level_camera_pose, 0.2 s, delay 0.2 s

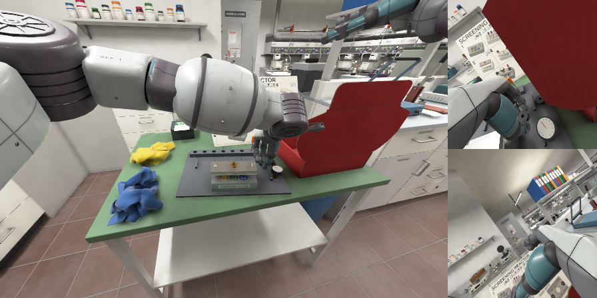R 267 -48 444, -71 26 66, 61 -24 75, 119, tips 21 -14 152, 30 130 154, 6 130 155. L 149 346 459, 0 100 0, 20 0 -98, 20, tips 21 -36 153, 34 -77 155, 9 -76 154. Camera 405, 0 54 84, 100 0 0
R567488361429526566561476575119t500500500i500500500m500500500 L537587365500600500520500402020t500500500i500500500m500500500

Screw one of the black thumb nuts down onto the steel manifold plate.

L533571360500600500521500402006t501490497i499506498m500504498
